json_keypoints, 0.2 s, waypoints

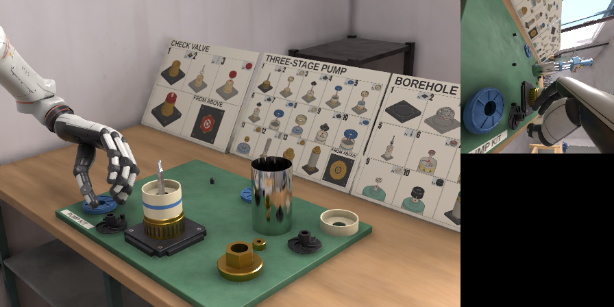R 512 250 86, -38 -56 -74, 70 -69 17, 34, tips 21 39 176, 30 94 178, 6 94 178, -18 95 172, -39 97 155. Base. Camera -61 -712 594, 65 67 -36, 71 -71 -4
{"arm": {"points": [557.5, 317.3, 174.6, 493.6, 268.7, 81.5, 531.1, 231.4, 90.7], "thumb": [21.3, 38.9, 176.4], "index": [29.6, 93.9, 178.2], "middle": [5.6, 94.0, 178.2], "ring": [-17.7, 95.0, 172.4], "little": [-38.9, 97.4, 155.1]}, "base": [0.0, 0.0, 0.000]}

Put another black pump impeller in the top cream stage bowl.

{"arm": {"points": [556.8, 318.2, 153.5, 493.5, 269.0, 60.2, 530.9, 231.9, 69.8], "thumb": [21.5, 38.1, 176.6], "index": [29.9, 94.0, 177.6], "middle": [6.3, 94.5, 177.9], "ring": [-17.7, 95.3, 172.5]}, "base": [0.1, 0.0, 0.000]}
